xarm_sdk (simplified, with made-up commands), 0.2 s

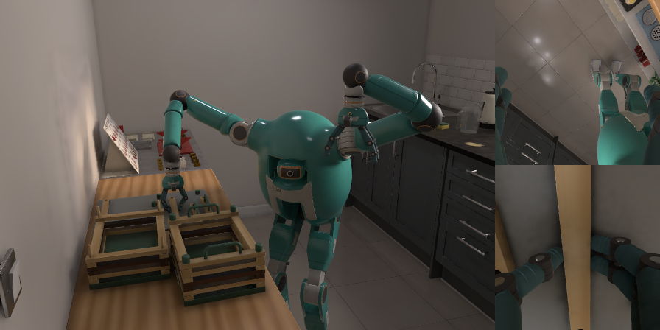R 327 -434 826, 1 -2 -100, 68 -73 2, 24, tips 0 -21 146, 12 20 147, -12 19 147. L 398 313 1169, 0 0 -100, 0 -100 0, 126, tips 0 75 145, 12 -74 147, -12 -74 147. Base. Camera 1659 639 1552, -84 -45 -31, -47 88 -2
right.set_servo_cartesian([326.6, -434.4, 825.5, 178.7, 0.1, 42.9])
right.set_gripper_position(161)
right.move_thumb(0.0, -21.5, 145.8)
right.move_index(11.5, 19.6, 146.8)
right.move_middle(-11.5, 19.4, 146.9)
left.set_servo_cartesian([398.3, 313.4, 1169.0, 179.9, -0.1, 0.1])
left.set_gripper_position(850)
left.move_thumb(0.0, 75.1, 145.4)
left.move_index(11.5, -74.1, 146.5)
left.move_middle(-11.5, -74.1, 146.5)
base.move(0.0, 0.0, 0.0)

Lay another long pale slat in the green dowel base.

right.set_servo_cartesian([326.8, -434.9, 824.5, 178.5, 0.2, 42.9])
right.set_gripper_position(45)
right.move_thumb(0.0, -4.4, 139.1)
right.move_index(11.5, 7.2, 142.0)
right.move_middle(-11.5, 6.9, 142.1)
left.set_servo_cartesian([398.6, 313.1, 1168.8, 179.9, -0.1, 0.0])
